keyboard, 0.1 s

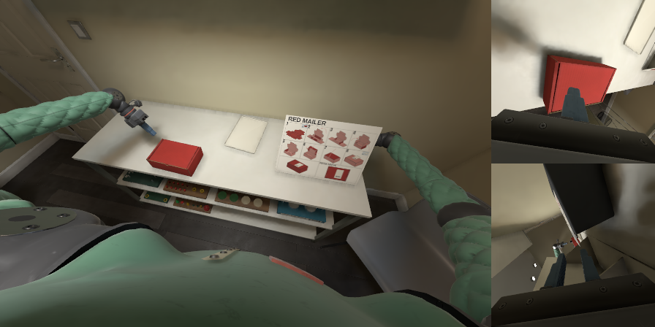R 558 662 645, -96 16 23, 11 97 -23, 28. L -481 602 621, 48 87 -13, 83 -50 -23, 0. Base. Head 12 54. Camera 759, 0 82 58, 100 0 0

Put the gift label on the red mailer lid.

R> a6 f4 w2
